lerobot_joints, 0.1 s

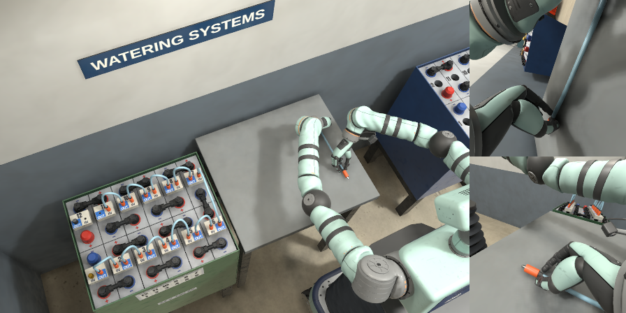R joints 73 23 -60 56 142 -95 -10, 477 10 862, -54 0 -84, 5 100 -2, 5, tips 13 26 105, 13 51 105, 5 37 62. L joints 72 15 -38 41 95 -62 -66, 678 0 862, 45 -6 -89, 5 100 -4, 4, tips 11 -27 104, 13 -52 106, 5 -36 62. Torso joints 230. Base. Camera 23 704 2394, 39 -21 -90, -43 -90 2
{"right_j1.pos": 72.9, "right_j2.pos": 23.4, "right_j3.pos": -59.9, "right_j4.pos": 56.4, "right_j5.pos": 142.0, "right_j6.pos": -94.6, "right_j7.pos": -10.3, "right_grip.pos": 6, "right_thumb_x.pos": 13.3, "right_thumb_y.pos": 26.5, "right_thumb_z.pos": 104.5, "right_index_x.pos": 13.5, "right_index_y.pos": 50.9, "right_index_z.pos": 105.3, "right_middle_x.pos": 5.4, "right_middle_y.pos": 36.8, "right_middle_z.pos": 62.4, "left_j1.pos": 72.4, "left_j2.pos": 15.1, "left_j3.pos": -38.0, "left_j4.pos": 41.2, "left_j5.pos": 95.2, "left_j6.pos": -62.0, "left_j7.pos": -65.5, "left_grip.pos": 5, "left_thumb_x.pos": 11.4, "left_thumb_y.pos": -27.2, "left_thumb_z.pos": 104.1, "left_index_x.pos": 13.1, "left_index_y.pos": -51.7, "left_index_z.pos": 105.6, "left_middle_x.pos": 5.5, "left_middle_y.pos": -36.2, "left_middle_z.pos": 62.1, "t1.pos": 229.6, "forward.pos": 0.0, "left.pos": 0.0, "turn_left.pos": 0.0}

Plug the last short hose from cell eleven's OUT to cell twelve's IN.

{"right_j1.pos": 72.9, "right_j2.pos": 23.2, "right_j3.pos": -59.9, "right_j4.pos": 55.8, "right_j5.pos": 141.9, "right_j6.pos": -94.9, "right_j7.pos": -10.6, "right_grip.pos": 6, "right_thumb_x.pos": 12.8, "right_thumb_y.pos": 26.6, "right_thumb_z.pos": 104.5, "right_index_x.pos": 13.1, "right_index_y.pos": 51.5, "right_index_z.pos": 105.5, "right_middle_x.pos": 5.4, "right_middle_y.pos": 36.9, "right_middle_z.pos": 61.7, "left_j1.pos": 72.7, "left_j2.pos": 14.7, "left_j3.pos": -37.9, "left_j4.pos": 40.0, "left_j5.pos": 95.5, "left_j6.pos": -62.0, "left_j7.pos": -66.3, "left_grip.pos": 3, "left_thumb_x.pos": 13.4, "left_thumb_y.pos": -29.2, "left_thumb_z.pos": 105.1, "left_index_x.pos": 13.1, "left_index_y.pos": -48.7, "left_index_z.pos": 105.6, "left_middle_x.pos": 5.5, "left_middle_y.pos": -36.1, "left_middle_z.pos": 62.2, "t1.pos": 229.2, "forward.pos": 0.1, "left.pos": -0.1, "turn_left.pos": 0.0}
